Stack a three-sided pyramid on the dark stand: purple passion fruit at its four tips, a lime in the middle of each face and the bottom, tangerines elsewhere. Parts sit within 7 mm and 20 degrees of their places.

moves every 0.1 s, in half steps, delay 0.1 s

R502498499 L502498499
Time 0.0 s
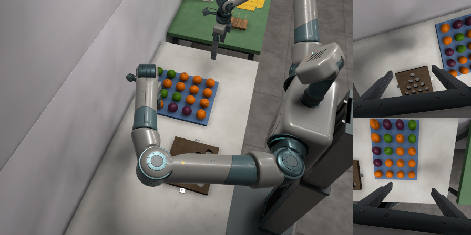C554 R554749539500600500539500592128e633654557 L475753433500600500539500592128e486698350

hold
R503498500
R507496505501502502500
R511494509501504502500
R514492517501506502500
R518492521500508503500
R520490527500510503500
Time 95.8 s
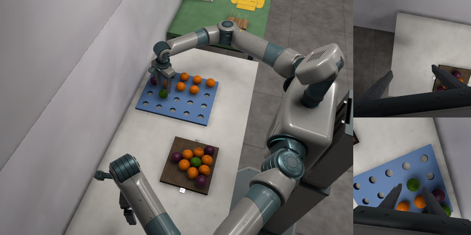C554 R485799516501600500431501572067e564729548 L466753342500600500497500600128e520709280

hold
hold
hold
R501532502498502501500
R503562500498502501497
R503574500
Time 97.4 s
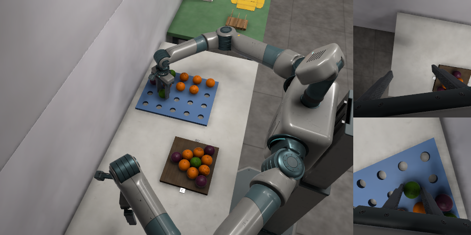C554 R484812517500600500431500573055e564736547 L466753342500600500497500600128e520709280

hold
hold
R503498500500500500497
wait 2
R507474486e497484500
R514452467e496472501
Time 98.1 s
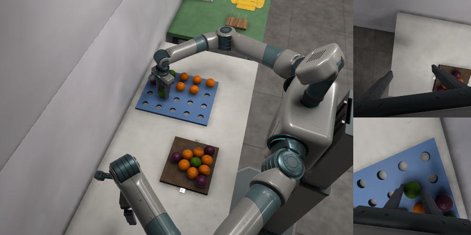C554 R484812517500600500431500573052e564736547 L466753342500600500497500600128e520709280

R524436433
R534438401
R542448376
R546456368500500500500
R546464365
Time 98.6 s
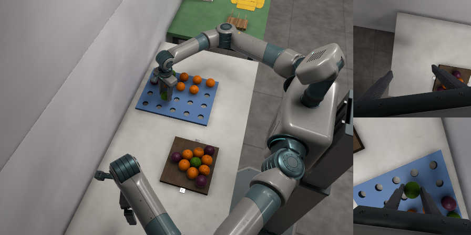C554 R489802503500600500431500573052e562731546 L466753342500600500497500600128e520709280

R549468365e460488458
R549472362
R549474362
R549476362
R546478362
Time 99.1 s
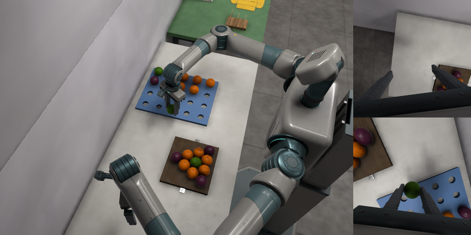C554 R498796475499600500432499573052e555729539 L466753342500600500497500600128e520709280

R546480362
R546480362
R549482362
R549482362
R549484362e451494398
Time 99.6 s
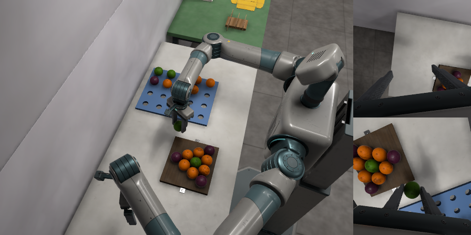C554 R506793449500600500432499573052e544729523 L466753342500600500497500600128e520709280

R548486361
R548490361500498500500
R547496364
R543506380
R536514402
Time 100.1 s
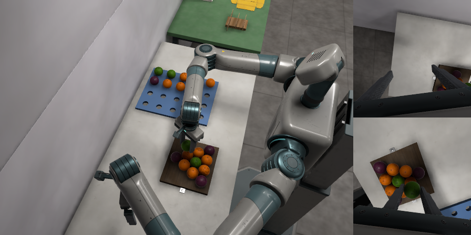C554 R515790421500600501431499573052e535728501 L466753342500600500497500600128e520709280

R524512438
hold
hold
hold
R503498500
